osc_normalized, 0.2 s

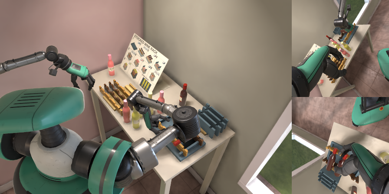R 428 -271 178, 39 -85 -36, -52 12 -85, 42, tips 15 18 124, 24 75 125, 6 75 125, -10 40 66, -22 39 59. L 394 152 331, 1 1 -100, -41 91 0, 41, tips 15 -19 124, 24 -75 125, 6 -75 125, -10 -40 66, -22 -39 59. Base. Camera -288 -424 1093, 67 24 -70, 35 -94 1

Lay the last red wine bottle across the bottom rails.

[0.005, -0.003, 0.019, 0.026, 0.002, -0.045, 0.13, 0.000, 0.000, 0.000, 0.000, 0.000, 0.000, 0.000, 0.000, 0.000, 0.000, 0.000, 0.000, 0.000, 0.000, 0.000, 0.000, 0.000, 0.000, 0.000, 0.000, 0.000, 0.15, 0.000, 0.000, 0.000, 0.000, 0.000, 0.000, 0.000, 0.000, 0.000, 0.000, 0.000, 0.000, 0.000, 0.000, 0.000, 0.000, 0.000, 0.000]
